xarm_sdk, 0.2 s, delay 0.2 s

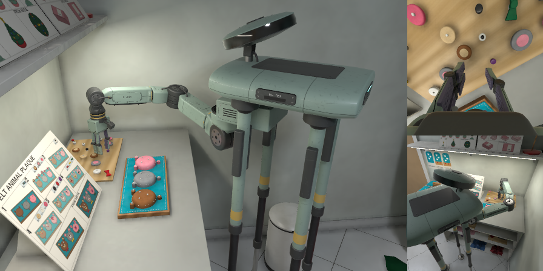R 780 158 57, -1 0 -100, 4 -100 0, 44. Base. Camera -307 1060 752, 47 -77 -43, -85 -52 1
arm.set_servo_cartesian([779.9, 157.8, 56.6, 179.8, 0.3, 2.5])
arm.set_gripper_position(310)
base.move(0.0, 0.0, 0.0)

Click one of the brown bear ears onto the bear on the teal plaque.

arm.set_servo_cartesian([810.7, 179.2, 56.6, 179.8, -0.1, 14.8])
base.move(-0.3, 0.0, 0.0)
